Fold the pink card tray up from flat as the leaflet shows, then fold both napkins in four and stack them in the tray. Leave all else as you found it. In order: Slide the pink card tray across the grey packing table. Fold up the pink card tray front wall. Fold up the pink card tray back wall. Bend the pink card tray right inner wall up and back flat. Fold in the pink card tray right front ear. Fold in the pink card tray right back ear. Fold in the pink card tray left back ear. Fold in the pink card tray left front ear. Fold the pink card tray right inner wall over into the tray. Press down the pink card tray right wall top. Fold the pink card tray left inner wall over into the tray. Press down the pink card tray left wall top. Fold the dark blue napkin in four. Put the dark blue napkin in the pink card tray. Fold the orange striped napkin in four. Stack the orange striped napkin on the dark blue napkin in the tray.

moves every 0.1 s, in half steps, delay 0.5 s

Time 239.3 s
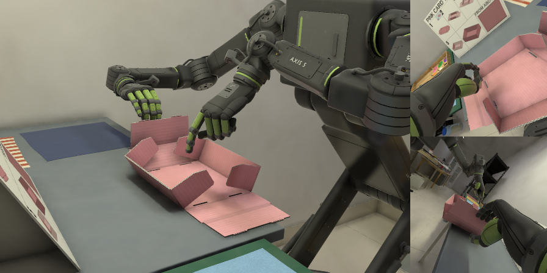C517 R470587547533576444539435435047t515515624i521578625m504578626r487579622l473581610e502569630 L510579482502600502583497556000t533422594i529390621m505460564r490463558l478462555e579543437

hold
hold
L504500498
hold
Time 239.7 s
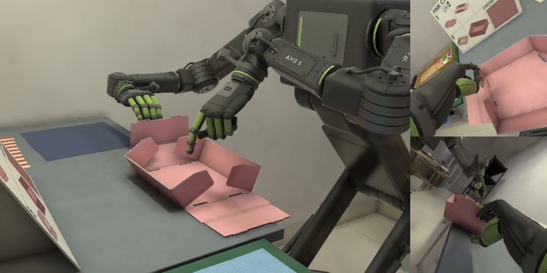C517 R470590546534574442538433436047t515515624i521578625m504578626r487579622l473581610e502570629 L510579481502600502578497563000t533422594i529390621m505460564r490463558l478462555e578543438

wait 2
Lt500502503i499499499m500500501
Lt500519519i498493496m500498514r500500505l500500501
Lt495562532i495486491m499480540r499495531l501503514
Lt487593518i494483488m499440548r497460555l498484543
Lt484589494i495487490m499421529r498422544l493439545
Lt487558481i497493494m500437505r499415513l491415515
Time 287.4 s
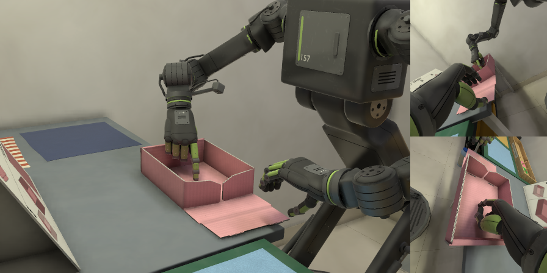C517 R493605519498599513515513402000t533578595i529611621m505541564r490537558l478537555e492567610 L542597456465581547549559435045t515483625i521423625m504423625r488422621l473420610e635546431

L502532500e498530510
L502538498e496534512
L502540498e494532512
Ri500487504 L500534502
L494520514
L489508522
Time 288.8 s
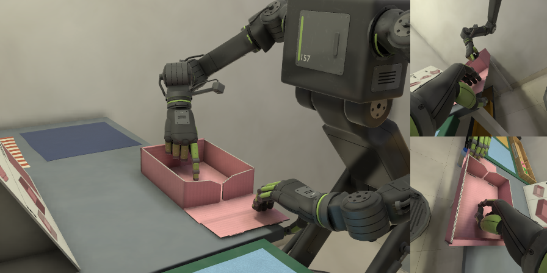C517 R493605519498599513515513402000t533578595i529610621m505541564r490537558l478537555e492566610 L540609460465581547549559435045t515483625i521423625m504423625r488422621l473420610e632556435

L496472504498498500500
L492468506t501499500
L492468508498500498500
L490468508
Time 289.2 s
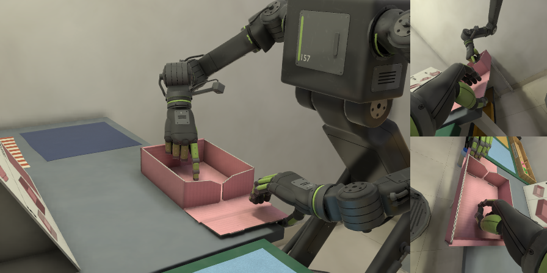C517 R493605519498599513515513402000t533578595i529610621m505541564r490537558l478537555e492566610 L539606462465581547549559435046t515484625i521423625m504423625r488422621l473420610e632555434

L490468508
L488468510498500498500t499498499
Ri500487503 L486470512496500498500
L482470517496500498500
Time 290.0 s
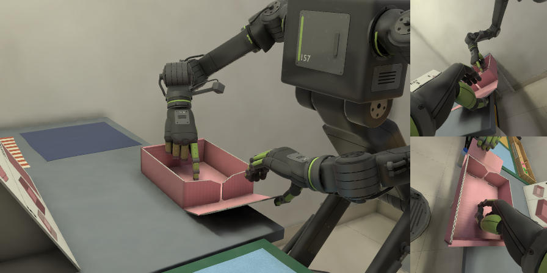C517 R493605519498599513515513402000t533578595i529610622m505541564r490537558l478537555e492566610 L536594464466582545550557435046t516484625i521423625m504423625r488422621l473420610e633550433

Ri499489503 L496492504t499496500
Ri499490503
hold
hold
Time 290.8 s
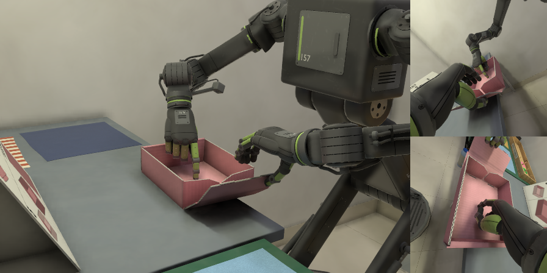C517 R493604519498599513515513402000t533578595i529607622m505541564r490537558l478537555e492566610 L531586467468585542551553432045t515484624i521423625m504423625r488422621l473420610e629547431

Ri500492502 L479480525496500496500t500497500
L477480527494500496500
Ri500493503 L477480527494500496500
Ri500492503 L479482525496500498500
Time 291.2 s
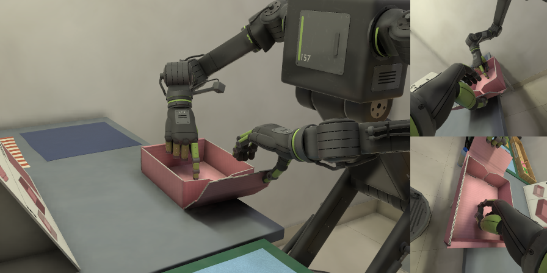C517 R493604519498599514515514402000t533578595i528608622m505541564r490537558l478537555e492566610 L530585469469586541552552432045t515483624i521423625m504423625r488422621l473420610e628547431

Ri500493503 L479486527496500498500t500498500
Ri500494502 L481490527496500496500
L479490527496500496500
L479490525496500498500
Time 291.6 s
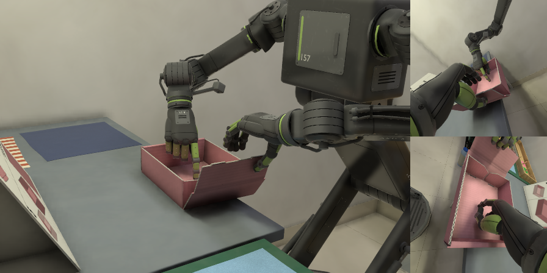C517 R493604519498599514515514402000t533578595i529608622m505541564r490537558l478537555e492566610 L525581474471588538553547430045t515483624i521423625m504423625r488422621l473420610e624546430

L479492527496500498500
Ri501495501 L481492525494500498500
L483494523494500496500
L485494520496500496500t499499500e472488499
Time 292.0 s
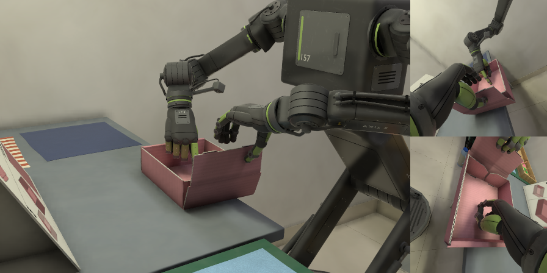C517 R493604519498599514515514402000t533578595i529608622m505541564r490537558l478537555e492566610 L521578479474590535555544429045t515483625i521423625m504423625r488422621l473420610e618546429

L487496520496500496500
Ri500495502 L487498520496500498500t499499499
L487502520496500498500
L489504520496500498500t500496499
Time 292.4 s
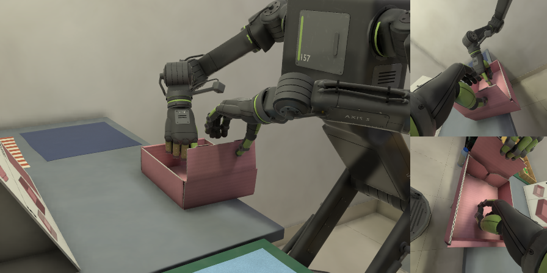C517 R493604519498599514515514402000t533578595i529609622m505541564r490537558l478537555e492566610 L516577484475592532555540427045t515483625i521423625m504423625r488422621l473420610e611545429

L489508520496500496500
Ri500496501 L489510520496500496500t500494500
L489510520496500498500t500493500
L491510520496500498500t500492500
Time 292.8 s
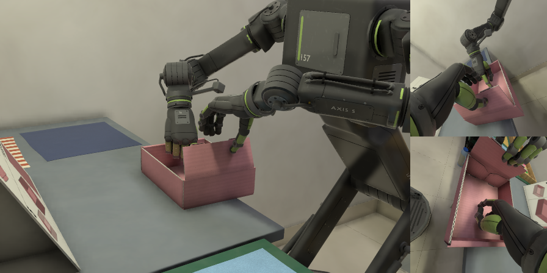C517 R493604519498599514515514402000t533578595i529609622m505541564r490537558l478537555e492566610 L513577488478593529557536426048t515486624i521423625m504423625r488422621l473420610e606544429

L491512518496502498500
L492518516t501492500
L494520516498500498500
R502514506 L494520514t501494499
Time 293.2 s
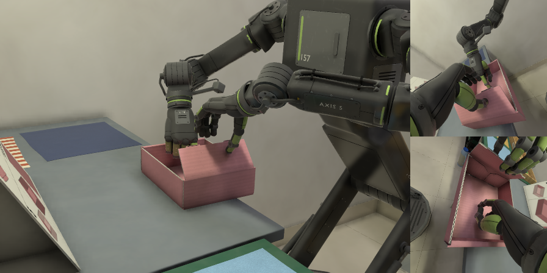C517 R493604519498599514515514402000t533578595i529609621m505541564r490537558l478537555e492566610 L511579491481595526558532425049t515487624i521423625m504423625r488422621l473420610e601543430

Ri501495502 L494516510498500498500t501496499
L498512508t501498500
L500506506t501500500
Ri500496502 Lt500501500
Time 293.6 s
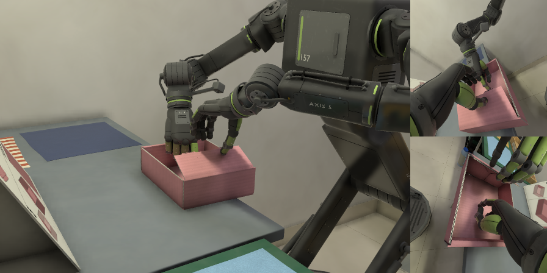C517 R493604520498599514515514402000t533578595i529609621m505541564r490537558l478537555e492566610 L509582495482596523557529424044t514482625i521423625m504423625r488422621l473420610e597544431

Lt500502500
Lt501503500
L502500498
L504494492502500502500t501504501
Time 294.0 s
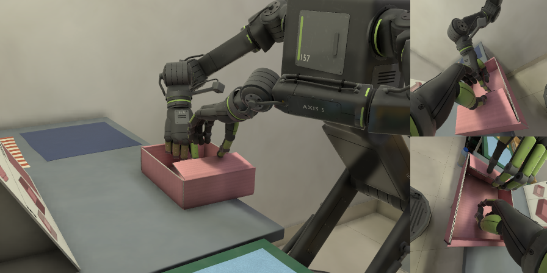C517 R493605520498599514515514402000t533578595i529610621m505541564r490537558l478537555e492566610 L508585497484596522558527423041t515479624i521423625m504423625r488422621l473420610e594545432

L508486486504500504500t501504501
L513480478508500506500t500505501
L517474469510502508500
L519474463510502508500t500504500
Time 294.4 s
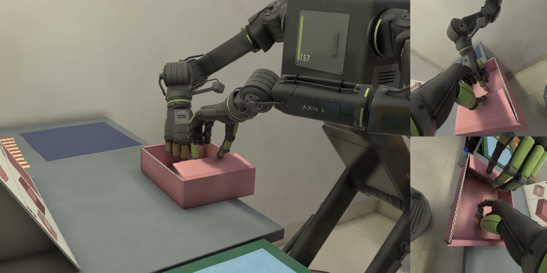C517 R493604520498599514515514402000t533578595i529610622m505541564r490537558l478537555e492566610 L508585497483596522558528423042t515480624i521423625m504423625r488422621l473420610e594545432

L519478459512502510500e542502493
L521486453514504510500e544510497
L522492447516504512500e544516501
L522496445518504511500t499500500e542516503
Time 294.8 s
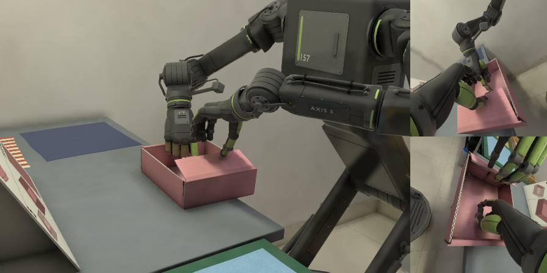C517 R493604520498599513515514402000t533578595i529610622m505541564r490537558l478537555e492566610 L510582493481595526557532424045t516483625i521423625m504423625r488422621l473420610e598545431

Ri500497501 L522498443516504512500t499499500
L522500443516504512500
L522502445516506510500t500498500
L522502445516506510500t500498500
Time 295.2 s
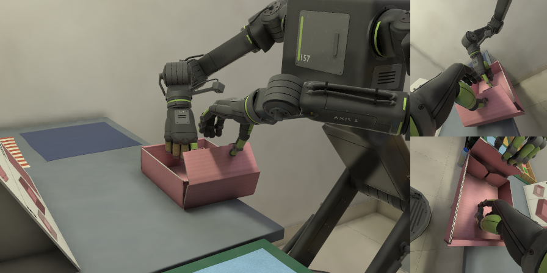C517 R493604520498599514515514402000t533578595i529610622m505541564r490537558l478537555e492566610 L514578484475590535552543426048t516486624i521423625m504423625r488422621l473420610e607546430

L520504447514506510500
L519510451512506508500
Ri500497500 L517516457508504506500e500506502
L515522466504502502500
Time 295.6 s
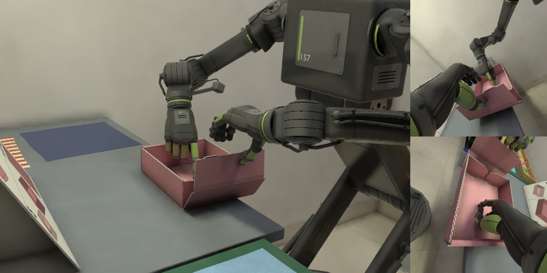C517 R493604520498599514515514402000t533578595i529610622m505541564r490537558l478537555e492566610 L519577472469582547546557431047t515485624i521423625m504423625r488422621l473420610e616550431

L513526472502502500500
Ri499495501 L508532484502502500500e492526512
L504534494
L500530500
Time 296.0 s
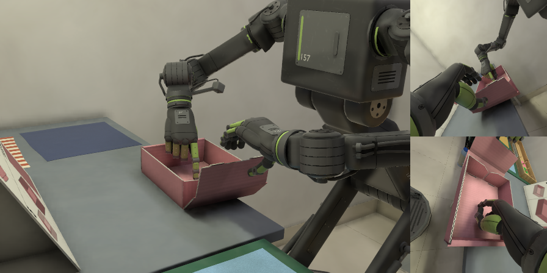C517 R493604520498599514515514402000t533578595i529610622m505541564r490537558l478537555e492566610 L524579462465575557538567436046t515484624i521423625m504423625r488422621l473420610e618554432

Ri500497502 L500520502
Ri500496502 L500512504
hold
Ri500495502
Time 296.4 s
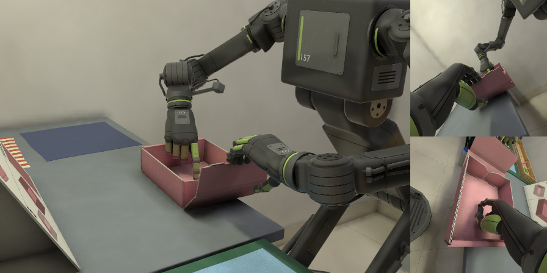C517 R493605519498599514515514402000t533578595i528610620m505541564r490537558l478537555e492566610 L526585456466573559537568437046t515484624i521423625m504423625r488422621l473420610e618556433

hold
Ri500495503
hold
Ri500496502 L500500502
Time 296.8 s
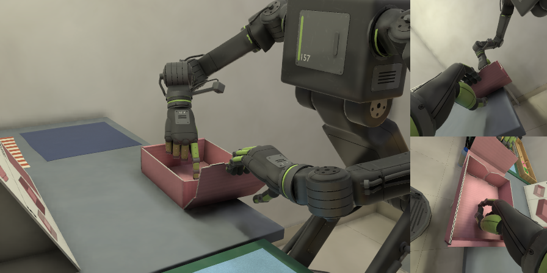C517 R493605520498599514515514402000t533578595i528610621m505541564r490537558l478537555e492566610 L526589456466573559537568437046t515484624i521423625m504423625r488422621l473420610e617559435

Ri500497502 L498506504
L496514506502502502500
Ri501498501 L494520508
Ri500494502 L492520512
Ri500493502 L492514516
Ri500494501 L491504520502500500500
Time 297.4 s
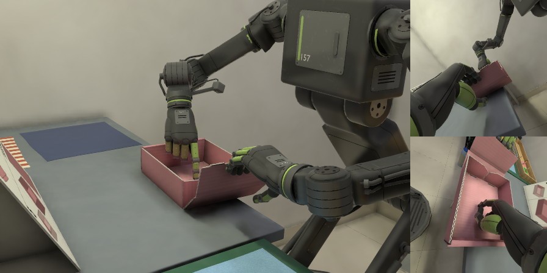C517 R493604520498599514515514402000t533578595i529609622m505541564r490537558l478537555e492566610 L526589456466573559537568437046t515484624i521423625m504423625r488422621l473420610e617559435

Ri500495501 L489494524
Ri500497500 L487488526
Ri500499500 L485488528498500500500
L485490528
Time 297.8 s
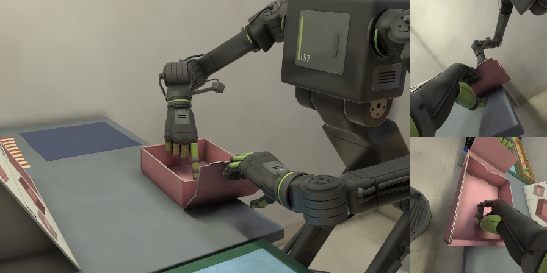C517 R493604520498599514515514402000t533578595i529609622m505541564r490537558l478537555e492566610 L525593458466572560536569437046t515484624i521423625m504423625r488422621l473420610e615561436

L485492528498500498500
L485492530496500498500e494494496
L485494530
L487494526496500498500i500499500
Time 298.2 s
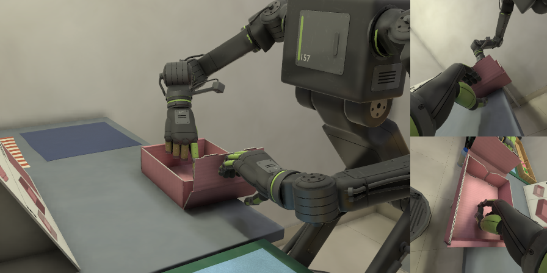C517 R493604519498599513515514402000t533578595i529609622m505541564r490537558l478537555e492566610 L522593463466572561536570438046t515484624i521423625m504423625r488422621l473420610e614563437

L487496526494500496500
L487498526494500496500
L487500528494500498500i500498500
L487500526492500496500i500497500
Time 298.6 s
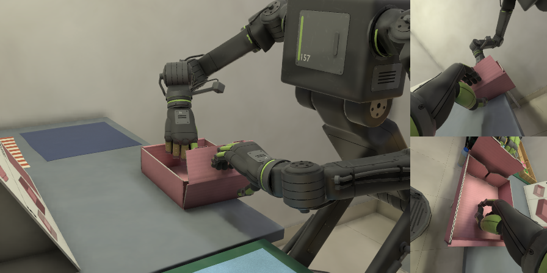C517 R493605520498599514515514402000t533578595i529610621m505541564r490537558l478537555e492566610 L519591469467573559537568436046t515484624i521424625m504423625r488422621l473420610e612563437

L489500524490500494500
L491504518488500492500i501500500
L492506514484500490500i500501500m500498501
L494506510480500489500m500497501
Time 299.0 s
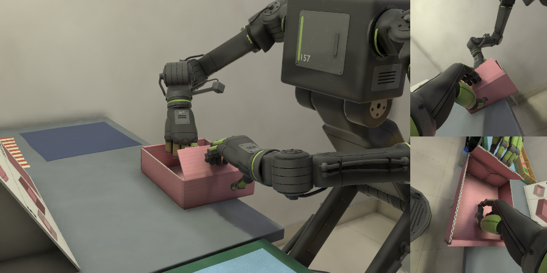C517 R493605520498599514515514402000t533578595i529610621m505541564r490537558l478537555e492566610 L516591474468576556538565434045t515484624i521424625m504423625r488422621l473420610e610562437

L496506508478500489500
L496506508480500489500e484472488
Ri501498502 L496506508480500489500
L498506506478500489500
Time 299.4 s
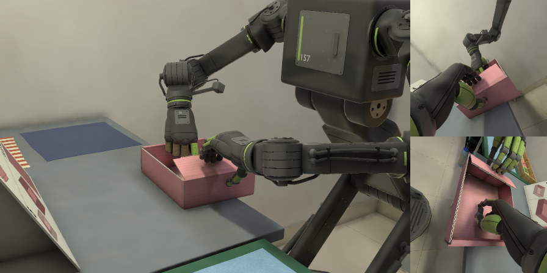C517 R493605520498599514515514402000t533578595i529610621m505541564r490537558l478537555e492566610 L514591479471581551540558430046t515484624i521422625m504424625r488422621l473420610e608561436

L498508506480500489500
L496508508480500487500m501500501
Ri500499500 L496508508480500487500
L498508506480500489500
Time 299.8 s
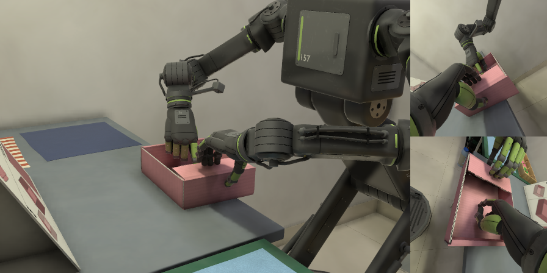C517 R493605520498599514515514402000t533578595i529610621m505541564r490537558l478537555e492566610 L513593480478590538545544422046t515484624i521423625m504422625r488422621l473420610e604556434

L498508504478500489500m500501500
Ri500499500 L498510506478500489500
L498510506480500489500
L498510504482500489500m499501500
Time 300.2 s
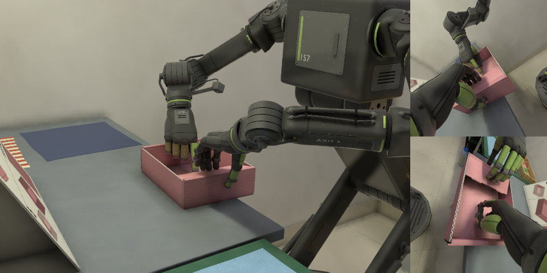C517 R493604520498599514515514402000t533578595i529610622m505541564r490537558l478537555e492566610 L512595481487596523548527416047t515484624i521423625m504421626r488422621l473420610e600551433

Ri500497500 L500508502486500490500
L500504500490500494500m500502500
hold
Ri500496501
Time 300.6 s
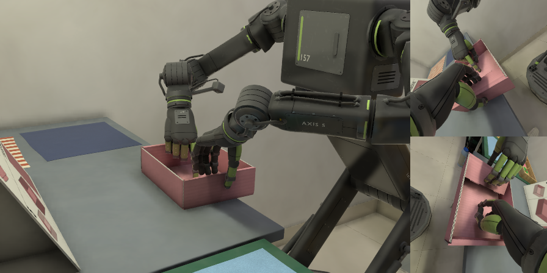C517 R493605520498599514515514402000t533578595i529611621m505541564r490537558l478537555e492566610 L512597482495600508550509414046t515484624i521423625m505422626r488422621l473420610e594548433

hold
hold
Ri500494503 L502504498502500500500t500495500i500505500m500501500r499505500l500509500
L504506498
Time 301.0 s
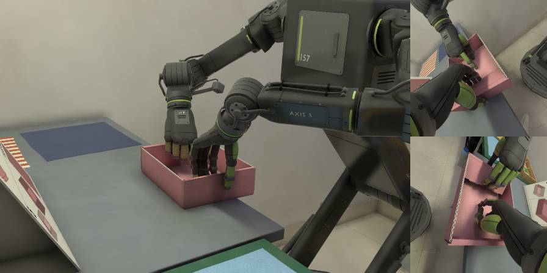C517 R493605520498599514515514402000t533578595i529611620m505541564r490537558l478537555e492566610 L511598482502600497550497413046t515484624i521423625m504422625r488422621l473420610e589545434

Ri500496502 L504506496502500502500t500495500i500505500r500505500l500503500
Ri500496502 L504506496502500502500t501493499i500503500m500503500l500499500
L504508496r500502500
Ri500496502 L504508496504500500500t500494499i500505499m500504499r500503500l500502500
L504506498t500494499i500506499m500504499r500503500
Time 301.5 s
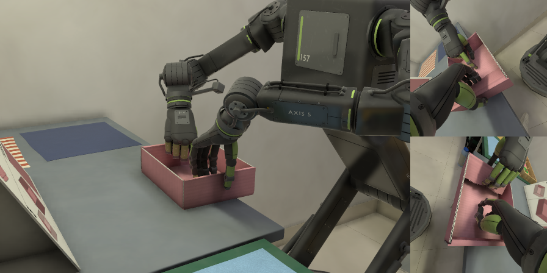C517 R493605520498599514515514402000t533578595i529611620m505541564r490537558l478537555e492566610 L511598482502600497550497413045t515483624i521424625m504423625r488423621l473423610e589545434

L504506498502500502500r500501500l500503500
L502506498502500502500t500495499r500501500
L502506498504500502500t500493499i500505499m500502500r500502500
L502506498t500493499i500505499m500502500
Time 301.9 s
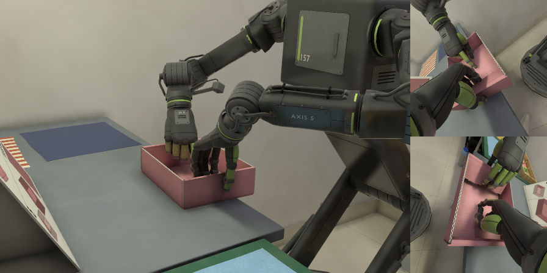C517 R493605520498599514515514402000t533578595i529610621m505541564r490537558l478537555e492566610 L512599481501600498550498413039t515479624i521426626m504424626r488428621l473427610e590546434

L504506498502500502500t501492499i500505499m500502500
L502506498504500502500t501491498i500506499m500503499r500502499l500501499
L502506500t501490498i500507499r500503499l500502500
L502506500t501490498m500503500
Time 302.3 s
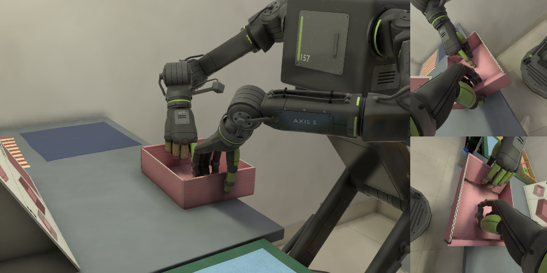C517 R493605520498599514515514402000t533578595i529610621m505541564r490537558l478537555e492566610 L512601481500600500550500413034t515476624i521428625m504427625r487430622l472430610e591547434

L502506500502500502500t501489498i500506499
L502506500504500502500t501488497i499506499m500503500l500501500
L502506500504502502500t501487497i499507499r500501500l500502500
Lt501486496i500508498m500503499
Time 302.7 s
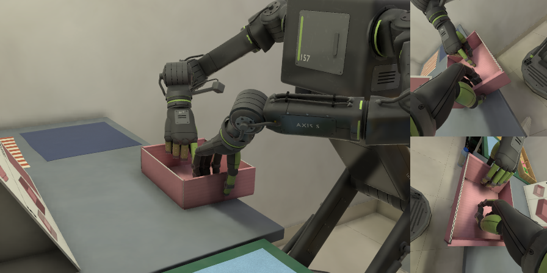C517 R493604520498599514515514402000t533578595i529610621m505541564r490537558l478537555e492566610 L512602480499600502550502413028t515474623i521431625m504429625r487431621l473430609e593548433

Lt501485496i500509498m500504499l500502500
Lt501489498i500507499m500503500
Lt500493499i500504499m500501500
Lt500496499i500503499
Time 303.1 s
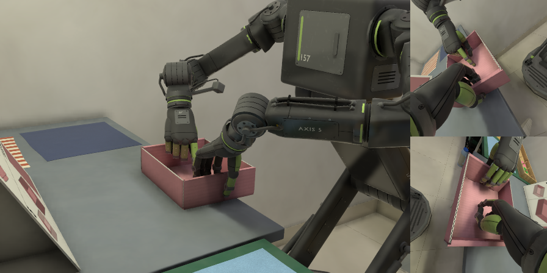C517 R493604520498599514515514402000t533578595i529610622m505541564r490537558l478537555e492566610 L513603480498600503550504414022t515471623i521434624m504432624r487433621l472432610e593549433

L500508502t500498500i500501500
L500510502502500500500t500500499i500499500m500499500r500499500l500499500e500500500
L500512502t500500499m500498500r500498500l500498500
L500510502502500502500i500499500
L502508502
L502506502502500502500
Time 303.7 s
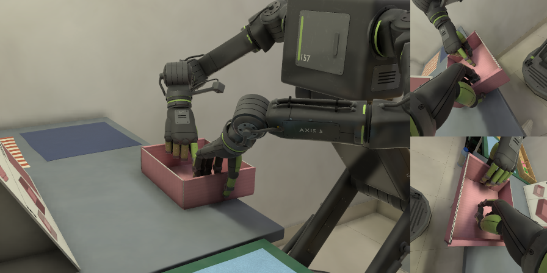C517 R493604520498599514515514402000t533578595i529610622m505541564r490537558l478537555e492566610 L513603480498600504549505413022t515471623i521434625m504433625r487434621l472434610e594549433

hold
Lt501497500m500501500
L500500500i500502499
Ri499496501 Lt501496500
